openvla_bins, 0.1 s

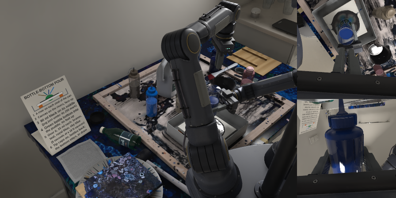R 272 30 1336, -89 29 -34, 45 57 -69, 57. L 282 -139 1203, 0 76 65, -14 -64 76, 7. Base. Camera 1854, 0 -76 -64

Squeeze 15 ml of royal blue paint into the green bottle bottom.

128 128 128 128 128 128 125 128 128 128 128 128 128 1 128 128 128
